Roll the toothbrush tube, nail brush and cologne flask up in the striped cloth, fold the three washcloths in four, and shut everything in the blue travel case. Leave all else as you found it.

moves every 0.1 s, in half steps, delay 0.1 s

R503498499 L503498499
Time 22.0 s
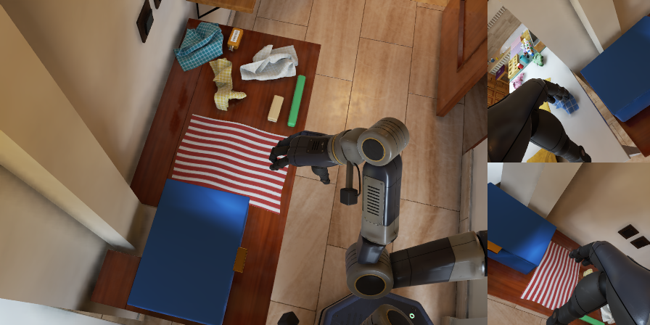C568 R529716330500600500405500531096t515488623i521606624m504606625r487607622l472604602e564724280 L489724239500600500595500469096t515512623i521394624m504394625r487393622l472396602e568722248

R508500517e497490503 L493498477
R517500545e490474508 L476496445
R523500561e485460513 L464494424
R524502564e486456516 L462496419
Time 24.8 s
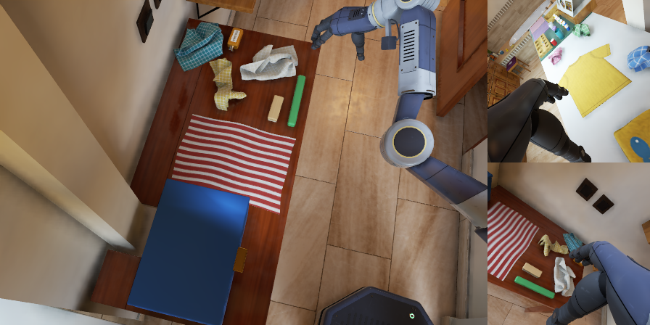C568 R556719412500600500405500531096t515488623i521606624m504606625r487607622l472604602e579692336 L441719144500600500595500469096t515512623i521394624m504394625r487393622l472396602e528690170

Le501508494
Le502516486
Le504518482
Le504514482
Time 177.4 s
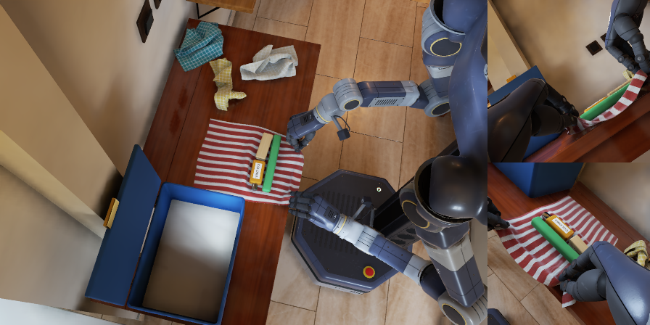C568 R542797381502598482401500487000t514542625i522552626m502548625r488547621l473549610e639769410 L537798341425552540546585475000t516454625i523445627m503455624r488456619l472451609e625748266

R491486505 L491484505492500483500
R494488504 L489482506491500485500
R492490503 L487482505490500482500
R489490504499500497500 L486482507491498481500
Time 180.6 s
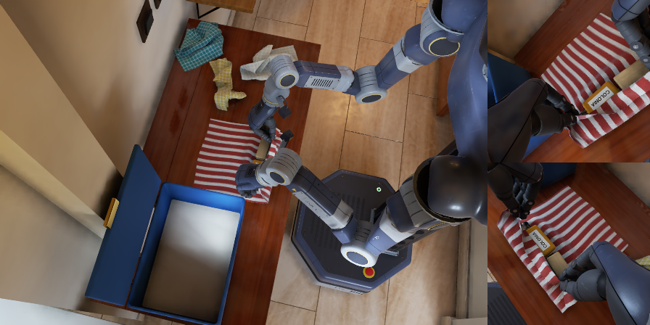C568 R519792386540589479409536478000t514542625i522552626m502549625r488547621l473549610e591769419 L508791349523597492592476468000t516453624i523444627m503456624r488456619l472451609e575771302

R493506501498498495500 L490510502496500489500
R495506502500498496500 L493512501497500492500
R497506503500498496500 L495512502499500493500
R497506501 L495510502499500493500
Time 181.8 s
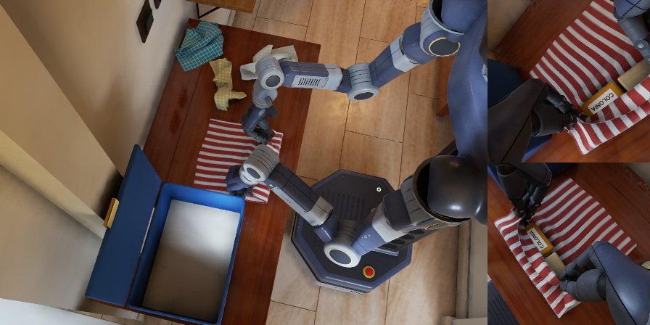C568 R517795387548585478413543475000t514542625i522552626m502549625r488547621l473549610e586767420 L504797349536592487587462470000t516452624i523444627m503456624r488456619l472451609e564768302

R497498501t502504496i499502499m501510500r499514502l498512501
R497496501t501481500i500517500m500523502r499524501l499524500
R497496501t501476501i501520499m501524501r500526501l500520500
R497496501t501475501i500519499m501516499r500516500l501511499
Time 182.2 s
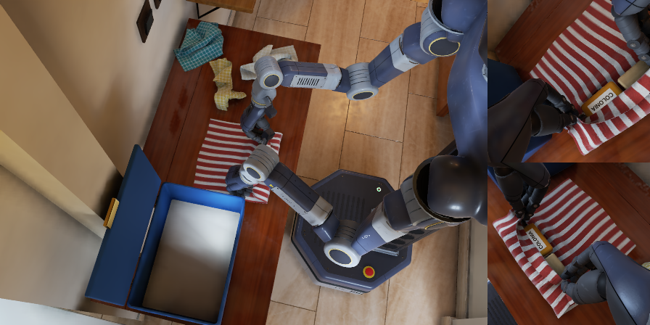C568 R516795387548585478413543475002t514541623i521557626m503559626r487557622l471561611e585766420 L504797349536592487587462470000t516452624i523444627m503456624r488456619l472451609e564768302

R500496500t500489500i500510499m501511499r501510499l501507499
R501494498i500503500m501509500r501510499 L500500500
R502486501t500501500r501507499
R502478505499500502500m500500501r500502500
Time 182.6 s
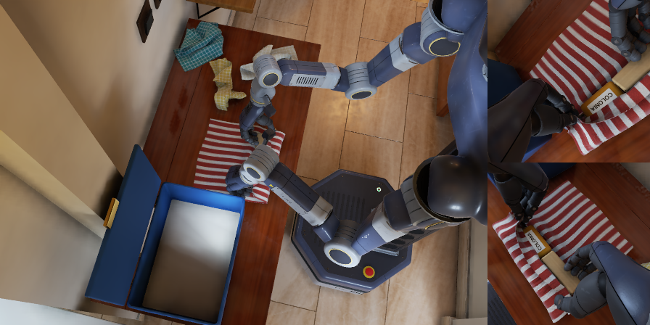C568 R515794387548585479413543475042t515518624i521575625m504576625r488574621l472575609e584766420 L504797349536592487587462470000t516452624i523444627m503456624r488456619l472451609e564768302

R505470509502502510500m500497501r499497501
R508466512505504518500
R509468515506506520500
R507470514505504518500r500499500
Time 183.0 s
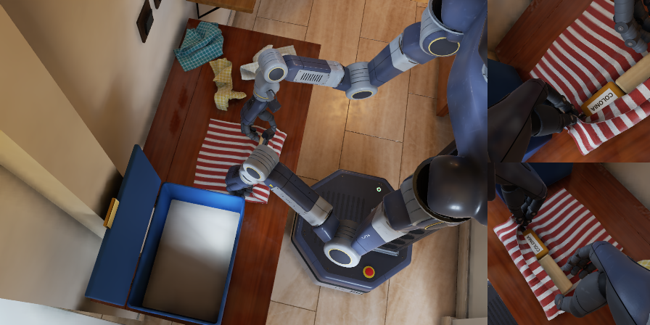C568 R515788389542589479410537477041t515519624i521575626m504575626r487576622l472576609e585767421 L504797349536592487587462470000t516452624i523444627m503456624r488456619l472451609e564768302

R506482507504502511500
hold
R502500501
hold
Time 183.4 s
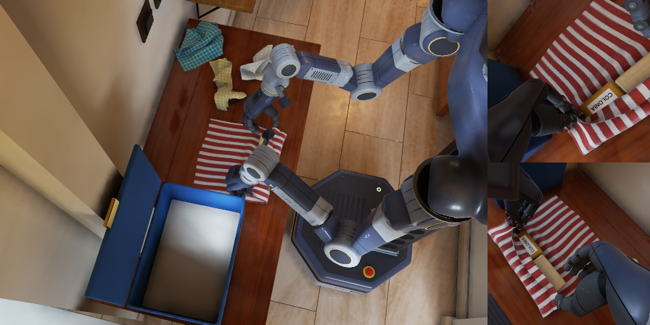C568 R516784391533592481406529481040t515519624i521575626m504575626r487575622l472576609e588768420 L504797349536592487587462470000t516452624i523444627m503456624r488456619l472451609e564768302

R503500499t500504500i500495500m500495500r500495500l500495500
R506504492502504505500t500505500i500494500m500494500
R512508483507510510500t500505500i500494500m500494500r500495500l501495500
R515508481508512512500t500505500i500494500m500494500r500494500l501495500
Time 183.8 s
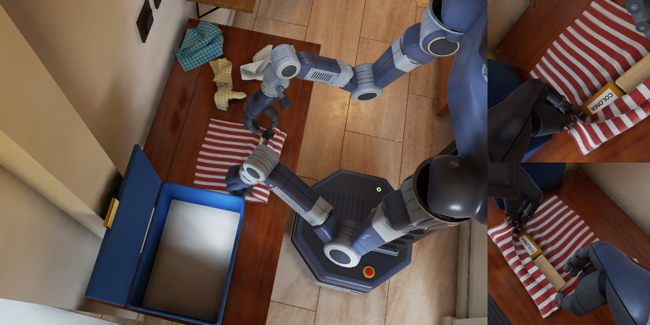C568 R516785390532593481406528482034t515522624i521571626m504571626r487571622l472573609e589768420 L504797349536592487587462470000t516452624i523444627m503456624r488456619l472451609e564768302

R514508480506510511500t500504500i500494500m500494500r500495500l500495500
R513508482506510511500t500504500i500494500m499494500r500494500l500495500
R513508482508512512500t500505500i500494500m499494500r500494500l500495500
R515510482508512512500t500505500i500494500m500494500r500494500l500495500
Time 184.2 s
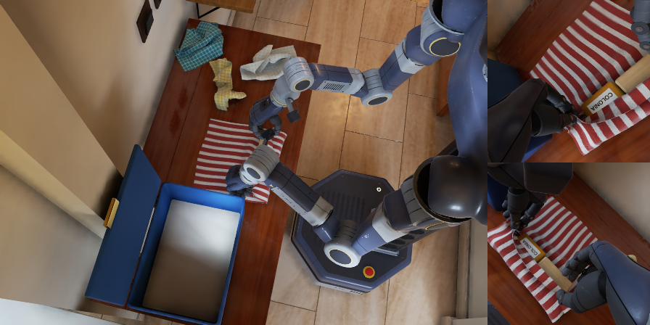C568 R518787386522596484403521491022t515527625i521564626m504564626r487565622l472567609e597771418 L504797349536592487587462470000t516452624i523444627m503456624r488456619l472451609e564768302

R515510481506510511500t500505500i500494500m500494500r500494500l500495500
R514508480506510511500t500505500l500495500
R513508482508510512500t500505500
R513508482508510512500t500503499i500498499m500499499
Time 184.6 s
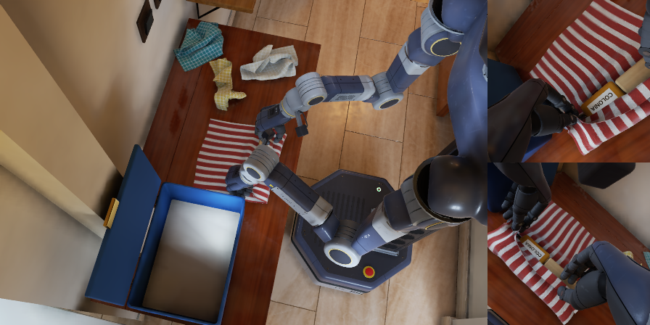C568 R520789382512599487401512501009t515533625i521557626m504557626r487558622l472561609e604772416 L504797349536592487587462470000t516452624i523444627m503456624r488456619l472451609e564768302

R512508483508510512500t500503500i500500499
R511508485508510512500i500501500
R513506486507510514500
R514506484507510514500
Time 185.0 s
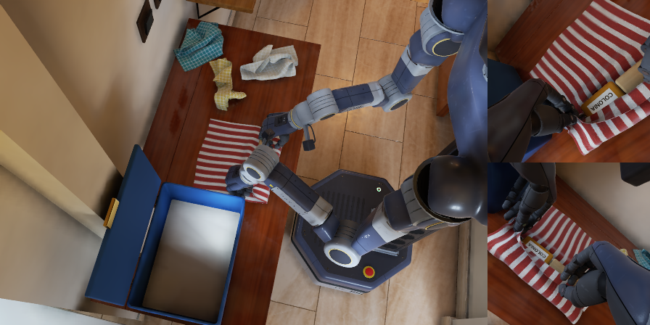C568 R522791379501600493400502509004t515537624i521556625m504556625r487557622l472559609e610773415 L504797349536592487587462470000t516452624i523444627m503456624r488456619l472451609e564768302

R512508483508510512500
R512510483508510512500
R512508483508508512500
R511508485508508512500
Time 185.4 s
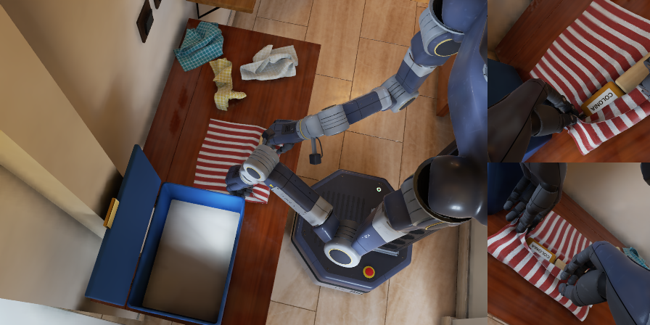C568 R524793375491600499402491517004t516537625i521557626m504556625r487557622l472559609e614773415 L504797349536592487587462470000t516452624i523444627m503456624r488456619l472451609e564768302

R511508485506510511500
R507508490503506508500
R502510496
R498512499
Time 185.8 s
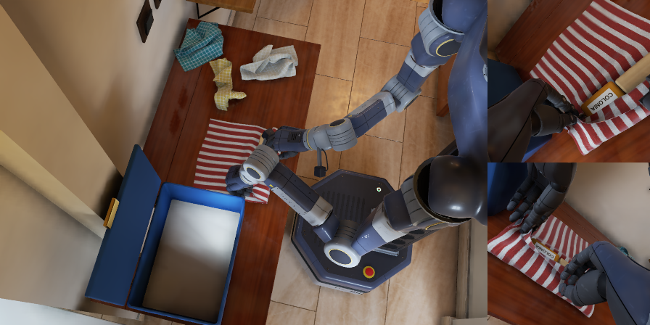C568 R526794372483598504404483522004t516538625i521557626m504556625r487557622l472559609e616773416 L504797349536592487587462470000t516452624i523444627m503456624r488456619l472451609e564768302

R496510500
R493506501
R492502503
R495498502
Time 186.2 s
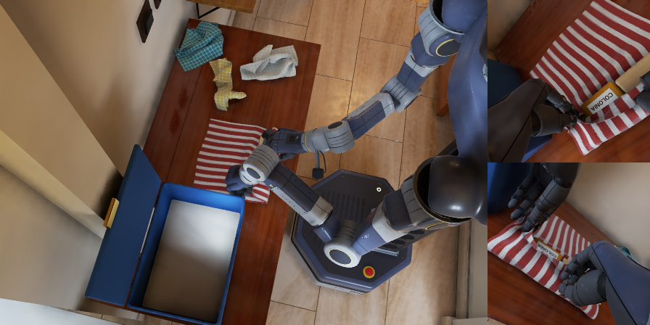C568 R524797372483598504404483522004t516538625i521557626m504556625r487557622l472559609e615773415 L504797349536592487587462470000t516452624i523444627m503456624r488456619l472451609e564768302

R499498502
hold
hold
R496498500
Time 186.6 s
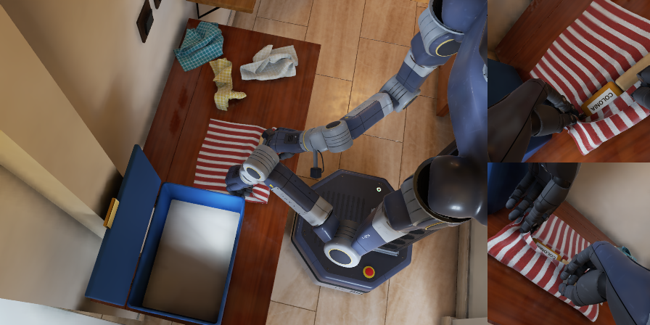C568 R523797373483598504404483522004t516538625i521557626m504556625r487557622l472559609e615773415 L504797349536592487587462470000t516452624i523444627m503456624r488456619l472451609e564768302

R490498502
R487500505
R487500505
R489498504
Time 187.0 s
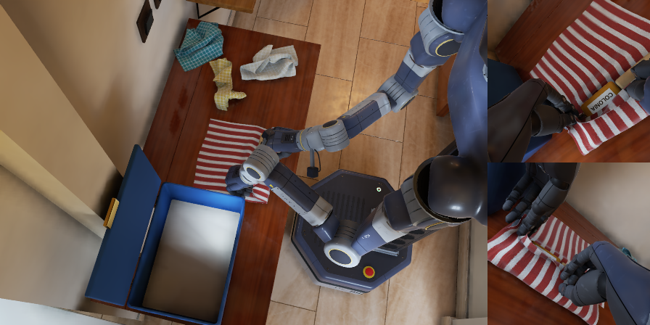C568 R521797373483598504404483522004t516538625i521557626m504556625r487557622l472559609e613773415 L504797349536592487587462470000t516452624i523444627m503456624r488456619l472451609e564768302

R489498504
R488498503
R488500503
R489500504
